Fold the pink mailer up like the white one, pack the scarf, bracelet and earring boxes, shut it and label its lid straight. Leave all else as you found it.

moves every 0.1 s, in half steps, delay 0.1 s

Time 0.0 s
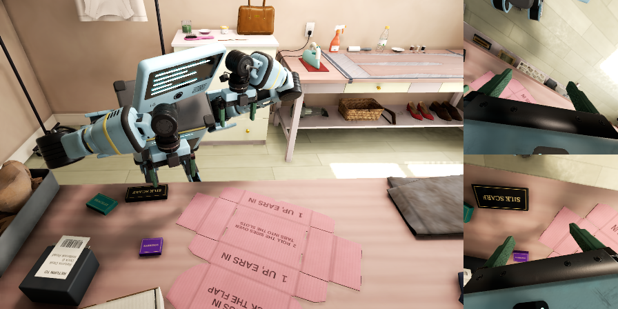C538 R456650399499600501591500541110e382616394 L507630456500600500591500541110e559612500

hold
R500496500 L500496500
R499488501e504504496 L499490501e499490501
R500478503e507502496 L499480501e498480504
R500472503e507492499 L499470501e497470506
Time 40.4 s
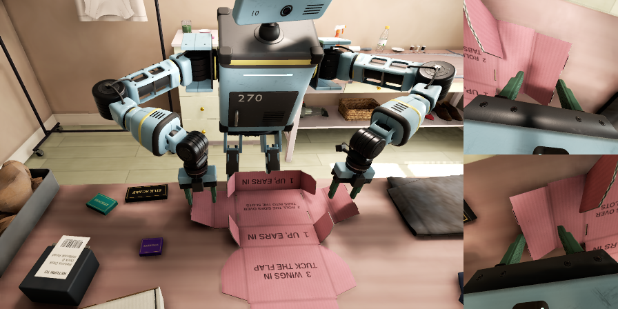C538 R478667393507600501600493506066e410596431 L594666399493600499600507506066e656582441

hold
hold
hold
R500514500 L499514501
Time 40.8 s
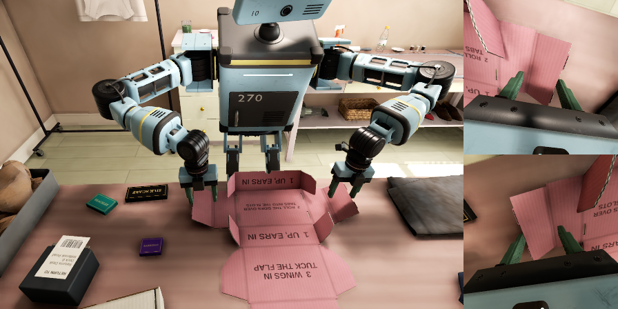C538 R478666393507600501600493506066e410596431 L594666399493600499600507506066e656582440

R492526500 L507526502
R489536500500500497500 L511536500e503512503
R489536500 L511536500500500503500
R489532500 L513532502
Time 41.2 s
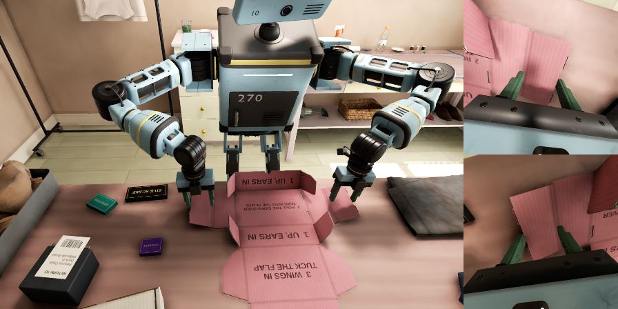C538 R476673393508600500600492506064e409598432 L596672399492600499599508506064e657584441

R486526500500500497510 L514528503500500500510
R492516500 L507516502500500500500
R500508500500500500491 L497506500500500500495
R511504500 L489504500
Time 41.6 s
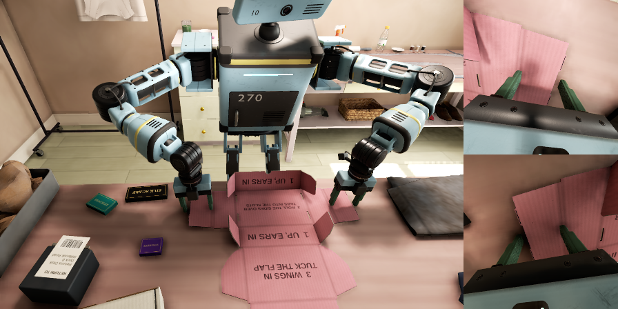C538 R474676393509600500599491506074e408600433 L598676399492600499599508506065e657586442

R517502501 L484502498
R514496500500500497500 L486496500500500503500
R508488500500500494500 L490488498500500508500
R511476500500500486500 L489476500498500516500
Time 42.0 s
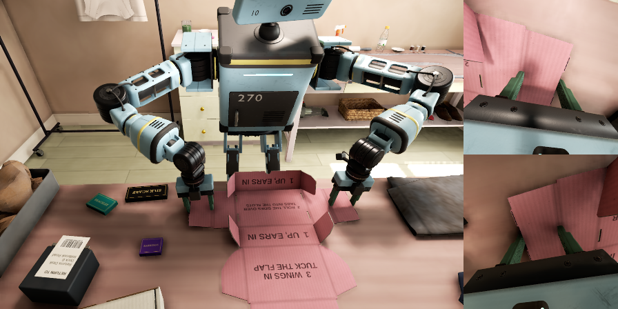C538 R476675393509600501599491506066e409600433 L596675399490600499599510506065e657586441

R514468500502498476494 L486468500498500524494
R516462502502498465500 L486464500499502534500
R517462503503500456485 L483462499497502544484
R517470503501500458500e472500537 L482468498497500544500
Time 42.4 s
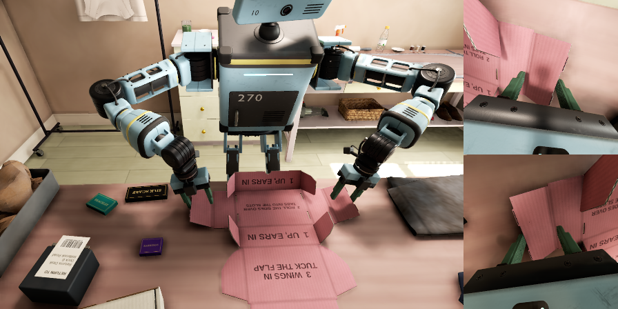C538 R477667393531595502595469505050e402599440 L595667399469595498595531506050e664587450

R521480502501498463478e481500526 L479478498496500537478
R516492499501500477500 L484492498498500521500
R511502500500500492474 L487502498500500508475
R506508500 L493508498
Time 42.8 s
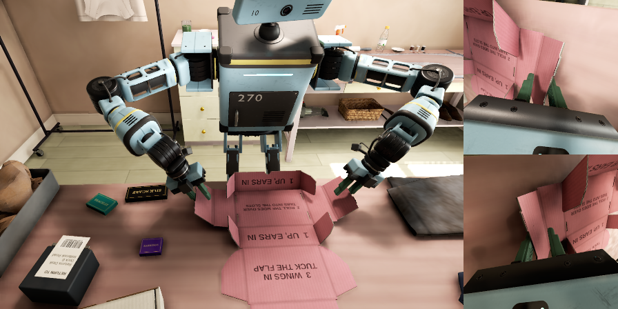C538 R480665394547588503588453505015e400599443 L592665399454589497588546505014e666589454

R499512499500500500485 L500512500499500501485
R497510500500500500500 L503508500
R492504500
R492488500500500508500 L507490499502498490500
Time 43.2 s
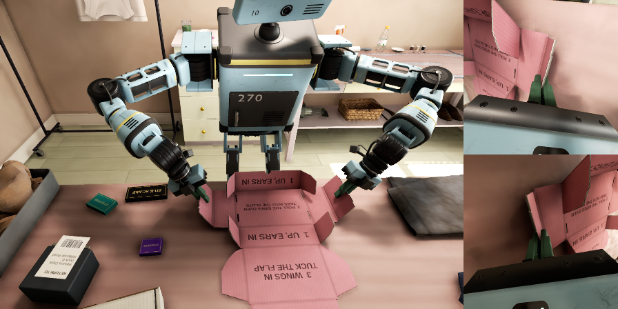C538 R481667394549587503587451505003e400600443 L591666399451587497587549505002e666591454

R496476498499500517500 L504478499502498484500
R501466499498500521500 L499468499501500480500e488466481
R508462500499500523500 L493462498501500477500
R517456501499500523500 L482456498501500475500
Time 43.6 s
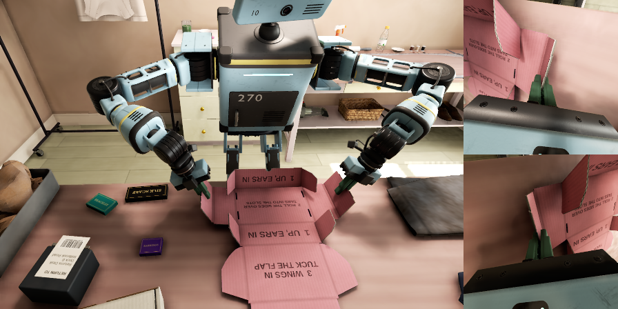C538 R482660394537593502593463505002e403596439 L590660399462593498592538506002e664585450

R530454502498500524500 L470456498502500476500
R544456503498498527500 L459456497502500473500
R552460503498498530500 L451458497502500470500
R559464505499500531500e577464430 L439464497501502469500e419448431
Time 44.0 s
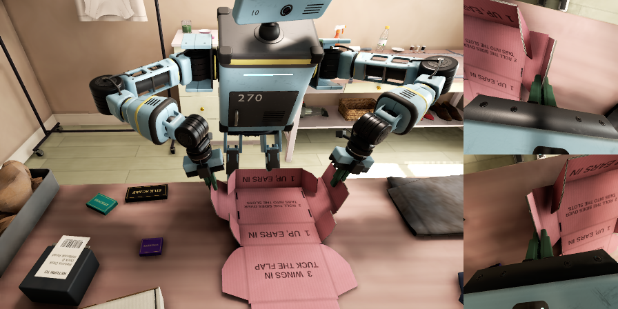C538 R490651394517598501598483506002e413591428 L582651398483598499598517506002e654576439

R565472505499500531500e593462429 L434472497501502469500e406452429
R565482505499498528500 L436482497502500470500e400464438
R565490505498498527500 L436490497502500473500e401476445
R555498506498500521500 L445498497502500479500e414486458
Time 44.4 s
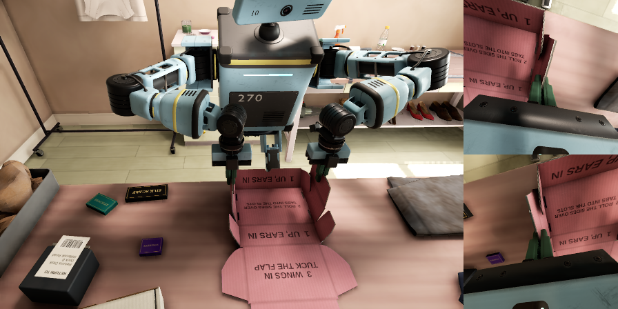C538 R504647395494600500600506506002e434584414 L568646397506600500600494506002e632567425

R545502504498500516500 L456502497502500484500e433488472
R527502502500498508500 L475502499500500492500e461496485
R508500500499498499500 L492500500499500501500
R482496498500498486500 L520498501498500516500
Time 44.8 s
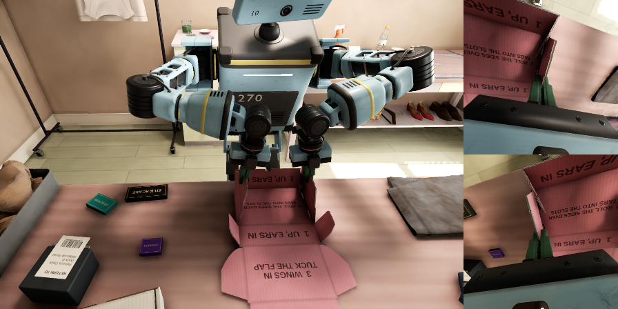C538 R510647395485599499599515506002e443582410 L562646397515599500599485506002e623566421

R455498499502500473500 L547500503499500525500
R436502497503500462500 L564502503499500537500
R427512495503500456500 L571510505497500544500
R429520495503500456500 L568518505497498544500
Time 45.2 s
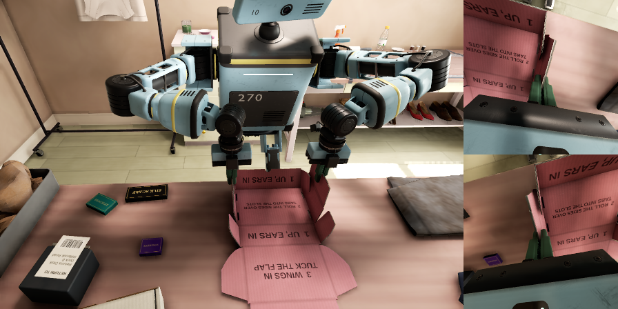C538 R497648394512599501599488506002e420588422 L575647398489599499599511505002e647572433

R442522497501500463524 L558522503497498538524
R465516498501500477500 L534516501499498523500
R487506498 L513506502
L501502499500500500500
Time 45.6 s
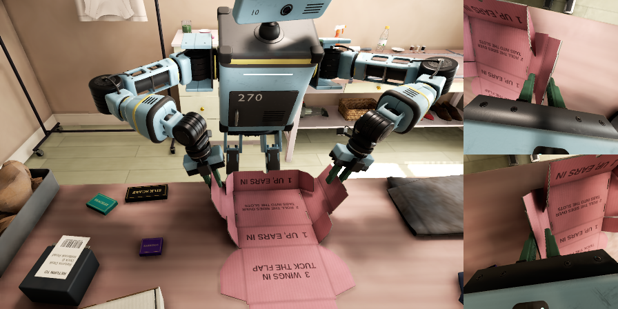C538 R489651394530595502595470506026e408593433 L583650398471596498595530506026e659579444

R500498500 L501498499e501492501
R494482500 L507482502500500500500e504486507
R486464497501500499500 L513462502500498500503
R485452484504498496500 L508452500501488501500
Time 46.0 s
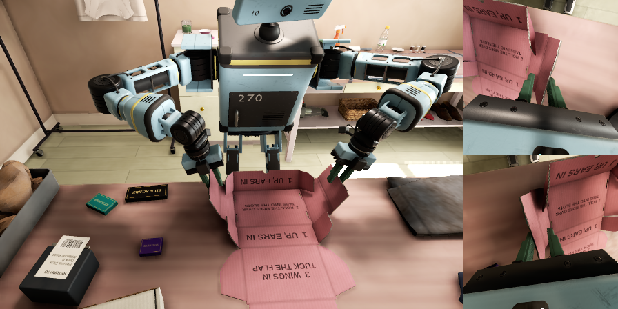C538 R488647394530595502595470506026e407591434 L584646398470596498595530506026e660577446

R488452470510496496504 L499456501504476499507
R499462446517494495500 L487468501509460495500
R512482431521492494505e554494446 L477482499509448492503e479470481
R521502428524490494500 L472490499510444490500e470466474
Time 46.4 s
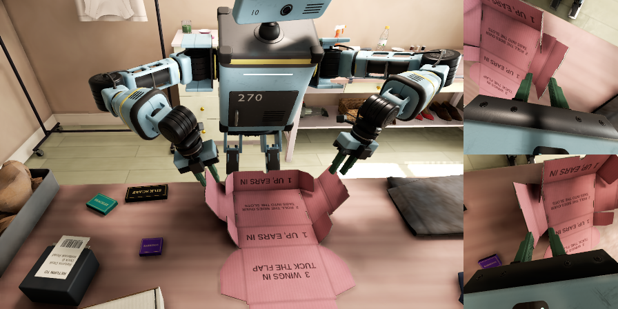C538 R487639383534593515593465506032e413589427 L582639398475597495590526534036e658572445

R525516436523490495500 L467492500510442490504
R527536447520492495500 L465496500509440492500
R530554456517494495500 L463502502509440492500
R534566460517494495500 L456510500512442492500
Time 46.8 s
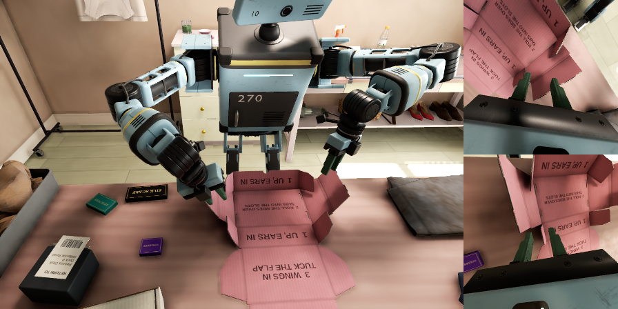C538 R493646371537587532591460506032e429594416 L574638399484598492568517572040e650566438

R532568464517494495500 L451516497512442492505e434480453
R526558470514494498500 L445524497510442490500
R518540478509496497500 L443528498509442492503
R510524490 L446534498509442492500
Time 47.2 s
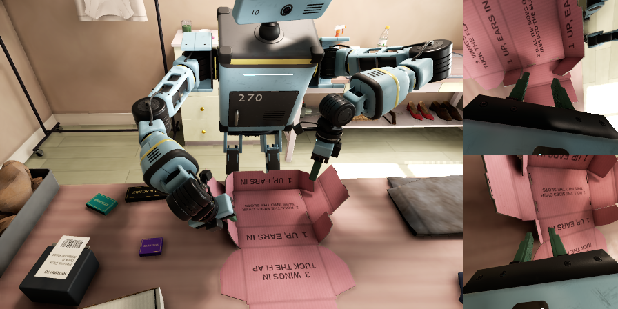C538 R499658364538582543589456506032e448601410 L563643398494600495531506595048e634564427

L451536497509444492500
L455546499507452493500e433514467
L466558499504466496500e447522473
L480576499501482499500e467536479
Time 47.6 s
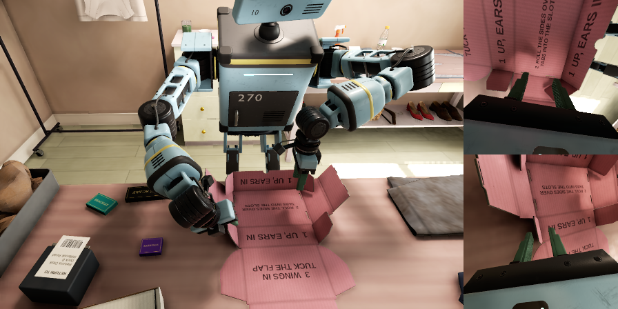C538 R500659364538582543589456506032e449602410 L553653398500600499496501600048e620567420

L492584500e478546482
L497572500500500500500
L500550500
L500528500
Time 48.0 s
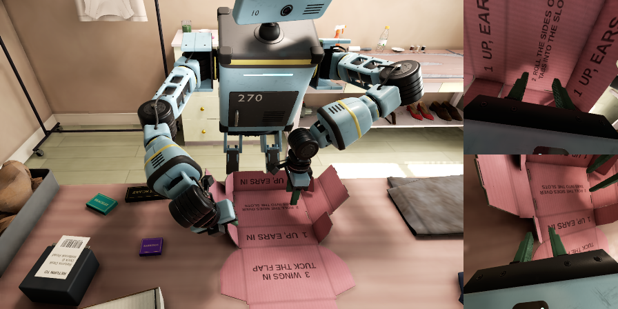C538 R500659364538582543589456506032e448602410 L552669397501600500494500600048e616576417

hold
L500502500
hold
hold
R506520500501500501495 L493522501
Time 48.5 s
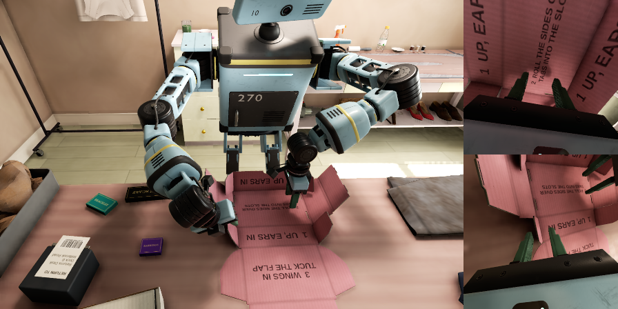C538 R500659364538582543589456506032e448602410 L552670397500600500494500600048e616577417

R511540500501500501490 L489540502500498500500
R514550500 L491542503
R513542499500498500478 L496528498
R508528500 L499520501501500501503
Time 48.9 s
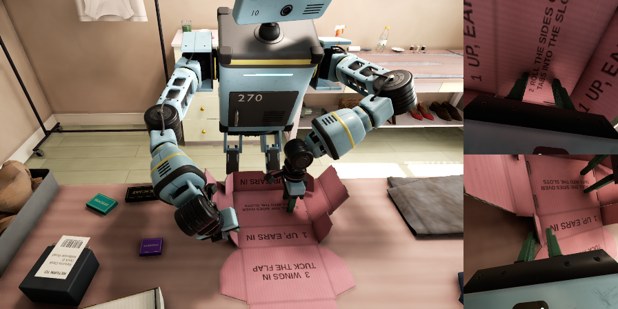C538 R503668364537582544590456506008e454606410 L550676398501600499493501600048e614581416

hold
hold
R504504496499500501500
R507500499492500515500
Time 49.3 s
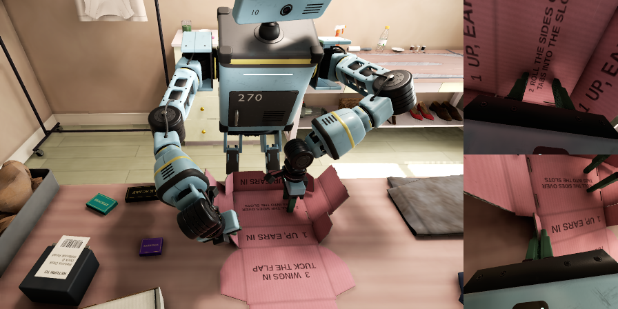C538 R502669365537582544590457506002e455607410 L550676398500600499493501600048e614581416

R510496499485500528500
R510494502477502528500
R510492505470502523500
R510490507465504524500
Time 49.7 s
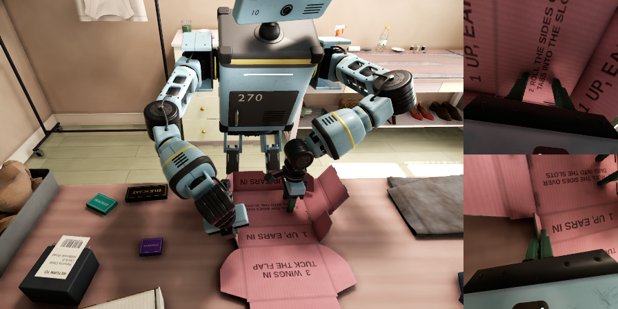C538 R504667366519594530597478510003e449601409 L550676398500600499493501600048e614581416

R511488509462508530500
R512488513459512536500e490448498
R511488514458512534500e504448496
R508490517457512524500
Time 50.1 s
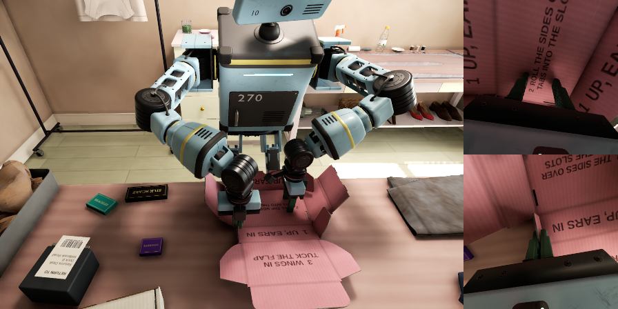C538 R506665369494600498600506504002e447590409 L550676398500600500493500600048e614581416

R505490517456510517500
R502492520453508508500
R501492521453504503500
R499494523456502497500
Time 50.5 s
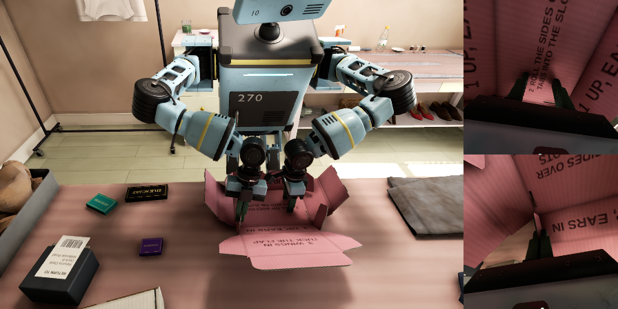C538 R507664373485592463599514493002e446586409 L550676398500600500493500600048e614581416

R498496521458500496500
R499498520459498494500
R501500518458496499500
R504500513470496498500 L500522500
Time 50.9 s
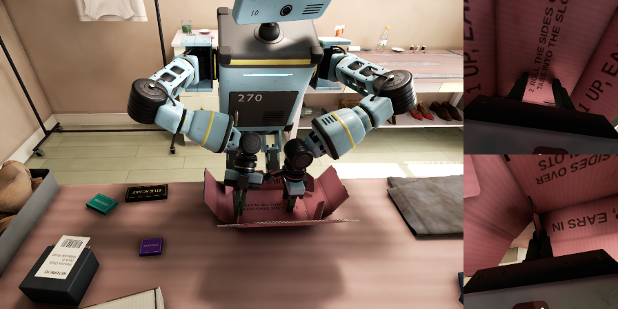C538 R506663377488576436599508491002e444588410 L550676398500600499494501600048e614581416

R503500509482498498500 L500518500
R504498504 L500500500
R504498502499500499500 L500476500
R501498499499500499500 L499440499e510460507
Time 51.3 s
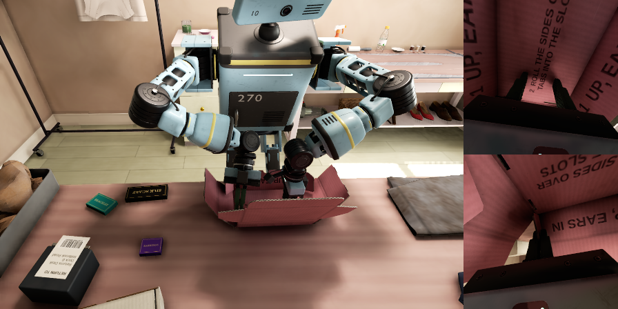C538 R507663379489571430599506491002e445590410 L550674398500600500493500600051e614580416

L500414500e511442512
L503408500
L511416500500500500518
L527442502501498510500
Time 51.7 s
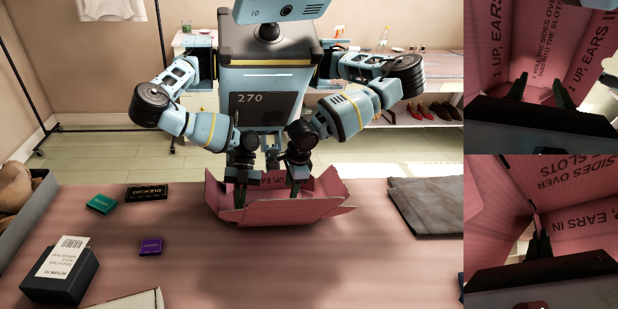C538 R507663379490571430599506491002e444590410 L551655398500600500493500600060e618568419

L547468503501496521535
L568492505501496527500
L578506507501496530526
L563512506502498526500e592528554
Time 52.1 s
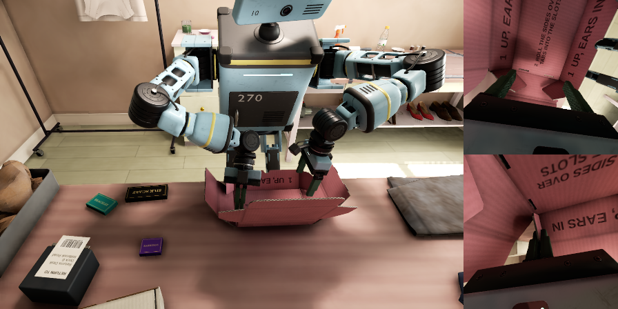C538 R507663379489571430599506491002e444590410 L564651399481598500490498600108e641571429

L545510504501498518500
L523506501
L508502500500500503500
hold
